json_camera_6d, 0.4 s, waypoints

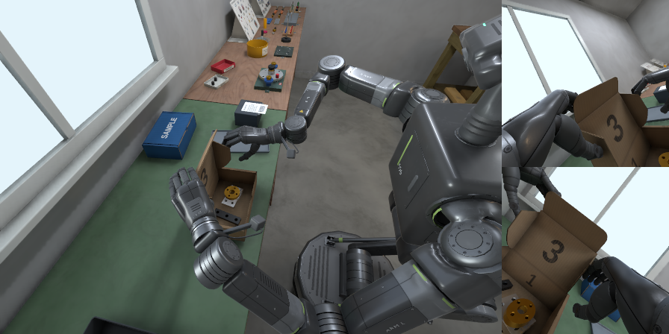R -58 -44 776, -63 54 56, -78 -39 -49, 51, tips 15 14 124, 21 80 125, 4 80 125, -13 81 122, -27 83 109. L -139 55 590, -26 -12 96, 40 89 22, 84, tips 17 3 124, 21 -96 125, 4 -96 125, -13 -96 122, -28 -97 106. Base. Camera 1489, 0 -67 -74
{"right": {"position": [-0.058, -0.044, 0.776], "rotation": [0.047, 0.742, -0.668, -0.776, -0.395, -0.492], "gripper": 0.051, "thumb": [0.015, 0.014, 0.124], "index": [0.021, 0.080, 0.125], "middle": [0.004, 0.080, 0.125], "ring": [-0.013, 0.081, 0.122], "little": [-0.027, 0.083, 0.109]}, "left": {"position": [-0.139, 0.055, 0.590], "rotation": [0.880, -0.436, 0.190, 0.396, 0.892, 0.217], "gripper": 0.084, "thumb": [0.017, 0.003, 0.124], "index": [0.021, -0.096, 0.125], "middle": [0.004, -0.096, 0.125], "ring": [-0.013, -0.096, 0.122], "little": [-0.028, -0.097, 0.106]}, "base": [0.000, 0.000, 0.000]}

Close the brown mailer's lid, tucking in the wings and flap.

{"right": {"position": [-0.058, -0.045, 0.775], "rotation": [0.065, 0.743, -0.666, -0.775, -0.382, -0.502], "gripper": 0.052, "thumb": [0.015, 0.014, 0.124], "index": [0.021, 0.082, 0.126], "middle": [0.004, 0.080, 0.125], "ring": [-0.013, 0.081, 0.122], "little": [-0.027, 0.083, 0.109]}, "left": {"position": [-0.138, 0.055, 0.590], "rotation": [0.905, -0.397, 0.153, 0.363, 0.908, 0.210], "gripper": 0.069, "thumb": [0.018, -0.001, 0.125], "index": [0.021, -0.096, 0.126], "middle": [0.004, -0.097, 0.125], "ring": [-0.013, -0.096, 0.122], "little": [-0.028, -0.097, 0.106]}, "base": [0.000, 0.000, 0.000]}
